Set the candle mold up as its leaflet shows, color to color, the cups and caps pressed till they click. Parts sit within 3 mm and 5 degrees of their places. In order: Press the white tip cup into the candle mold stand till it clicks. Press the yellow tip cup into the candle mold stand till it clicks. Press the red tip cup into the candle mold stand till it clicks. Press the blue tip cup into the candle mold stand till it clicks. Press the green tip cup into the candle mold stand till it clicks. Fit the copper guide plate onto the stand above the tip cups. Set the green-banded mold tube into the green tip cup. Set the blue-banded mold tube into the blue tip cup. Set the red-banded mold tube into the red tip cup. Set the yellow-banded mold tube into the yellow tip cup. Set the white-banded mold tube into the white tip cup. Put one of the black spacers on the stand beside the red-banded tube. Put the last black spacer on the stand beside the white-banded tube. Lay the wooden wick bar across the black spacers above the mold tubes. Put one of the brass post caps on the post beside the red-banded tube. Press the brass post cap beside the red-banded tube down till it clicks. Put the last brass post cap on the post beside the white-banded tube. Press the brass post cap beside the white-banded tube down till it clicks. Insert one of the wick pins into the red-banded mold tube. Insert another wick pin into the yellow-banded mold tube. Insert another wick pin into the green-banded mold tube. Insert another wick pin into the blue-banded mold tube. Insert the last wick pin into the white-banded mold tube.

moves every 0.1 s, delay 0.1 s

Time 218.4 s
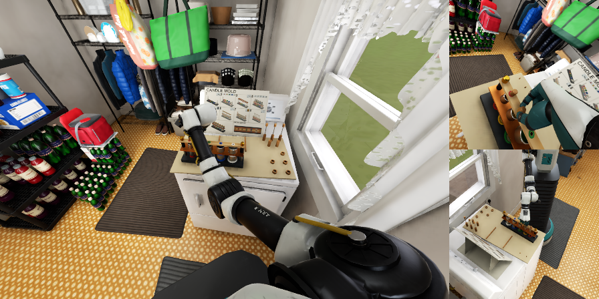C543 R466621395498600500456499590002t515534624i516557625m507545563r490543556l478541551e501606306 E474543

Rt500497500i500503500
Rt500495500i499505500
Rt500493500i499509500m500499505r500498504l500500503
Rt500496500i499507500m500499504l500499503
Ri500504500m500499508r500498507l501498506
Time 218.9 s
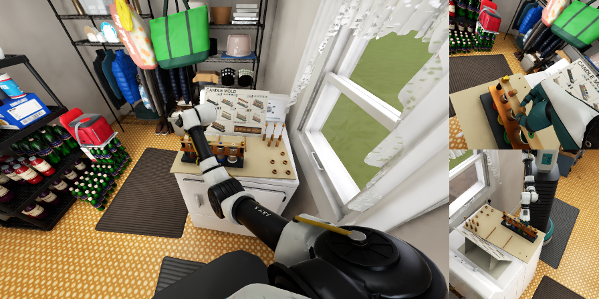C543 R466621396498600500456499590010t515529624i515563626m507545564r490543556l478541552e502606306 E474543

Rm500500504r500500504
Ri500499500m499501504r500500504l500500503
Rm499500502r500500502l500500502
Rm500500502r500500502l500500502
R499497499m500500502r500500502
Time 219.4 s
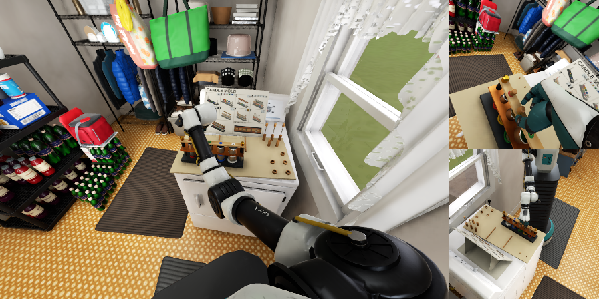C543 R466621396498600500456499590014t515527624i515567626m506544571r490541564l478539558e502606306 E474543

R501486499m500500502
R505475500500500499500m500500502r500499501
R522475506502500497500
R540484512503500494500
R551493515503500493500
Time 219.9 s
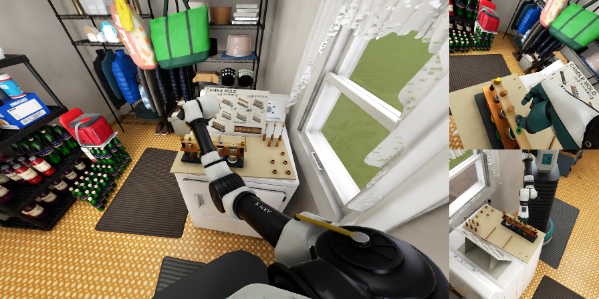C543 R472612398500600501456499590013t515527624i515567626m506544574r490540566l479539559e503603309 E474543

R554496516503500493500
R553500516503500492500
R552500516504501492500
R551501515504501492500
R551501515504500493500
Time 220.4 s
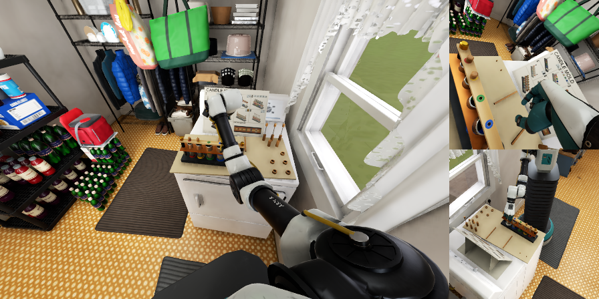C544 R500611407514599507456500590013t515527624i515567626m506544574r490540566l479539559e517604315 E474543

R553501516504500493500
R553501516503500492500
R553501516503500492500
R552501516504500492500
R553500516504500493500
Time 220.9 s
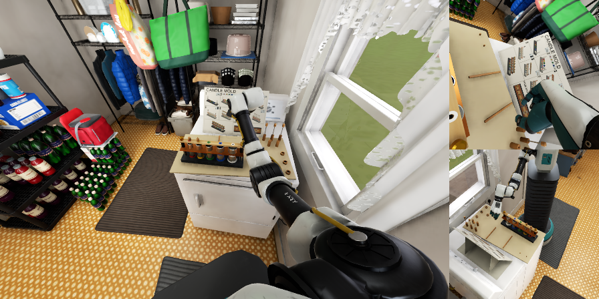C544 R527611416526596513456500590013t515527624i515567626m506544574r490540566l479539559e533602319 E474543

R553501516504500493500
R552500516504500492500
R552501515504500492500
R552501515504501493500
R552501515504501493500
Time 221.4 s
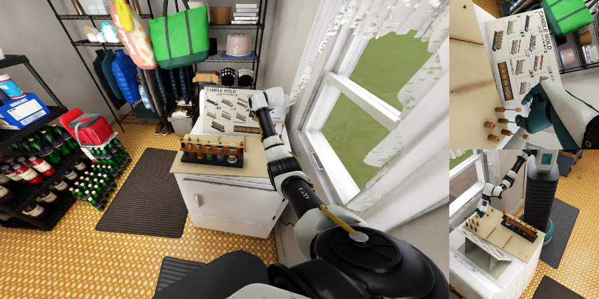C544 R555612425539590519456500590013t515527624i515567626m506544574r490540566l479539559e547598322 E474543

R552502516504500492500
R551503516504500492500
R548507514504500493500
R542510511504500494500
R526514506502500496500
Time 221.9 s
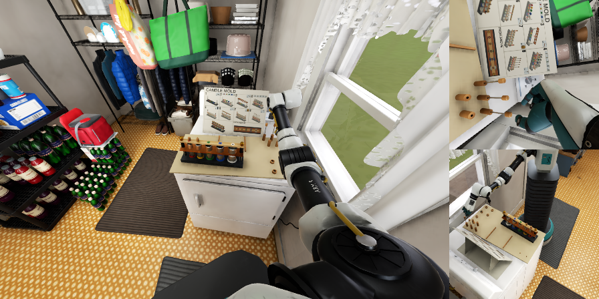C544 R584614435550583524456500590013t515527624i515567626m506544574r490540566l479539559e555587326 E474543

R511515502501500498500
R501510500
R499504498501500499500
hold
hold
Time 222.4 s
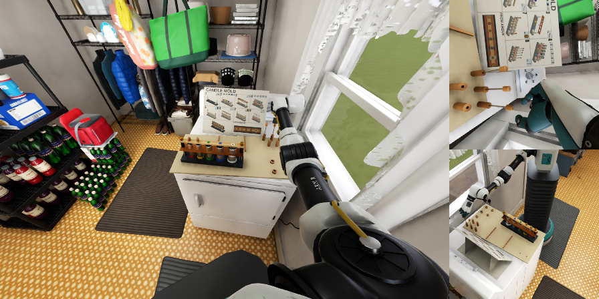C544 R587619436552582525456500590013t515527624i515567626m506544574r490540566l479539559e555586326 E474543

hold
R498510498
R496519497
R496522497
R499516498
